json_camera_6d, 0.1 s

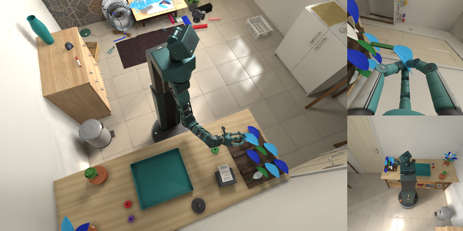R 469 153 1235, 100 -7 2, 1 -8 -100, 1, tips 0 -7 152, 10 6 152, -7 4 152. Base. Camera 1478, -1 -40 -92
{"arm": {"position": [0.469, 0.153, 1.235], "rotation": [-0.067, -0.995, 0.078, 0.013, -0.079, -0.997], "gripper": 0.001, "thumb": [0.000, -0.007, 0.152], "index": [0.010, 0.006, 0.152], "middle": [-0.007, 0.004, 0.152]}, "base": [0.000, 0.000, 0.000]}

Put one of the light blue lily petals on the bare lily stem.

{"arm": {"position": [0.468, 0.153, 1.235], "rotation": [-0.067, -0.995, 0.078, 0.013, -0.079, -0.997], "gripper": 0.000, "thumb": [0.000, -0.002, 0.150], "index": [0.003, 0.002, 0.149], "middle": [0.000, 0.000, 0.148]}, "base": [-0.006, 0.000, -0.044]}
